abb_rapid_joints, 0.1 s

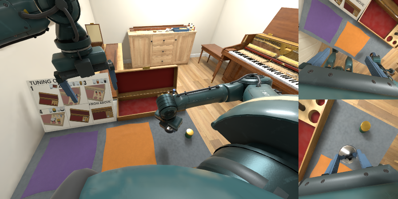R joints 58 63 -83 133 55 -97 -40, 316 -279 114, 8 -27 -96, -94 -35 3, 53. L joints 104 9 -82 87 -76 101 -99, 415 -28 371, 0 0 -100, 0 -100 0, 110. Torso joints 482. Base. Camera 100 -41 594, 63 -36 -69, -50 -87 0
T_ROB_R: MoveAbsJ [57.7,63.2,-83.3,133.3,54.7,-97.5,-40.3], vmax, fine, tool0;
T_ROB_R: g_MoveTo 52.9;
T_ROB_L: MoveAbsJ [104.4,9.1,-81.6,87.3,-76.0,101.1,-99.4], vmax, fine, tool0;
T_ROB_L: g_MoveTo 110.0;
Set_torso [481.8];
Set_base [0.0,0.0,0.0];

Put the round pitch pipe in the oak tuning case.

T_ROB_R: MoveAbsJ [59.7,67.8,-83.0,127.4,53.6,-88.8,-61.5], vmax, fine, tool0;
T_ROB_R: g_MoveTo 46.9;
Set_base [-0.1,-0.1,0.0];
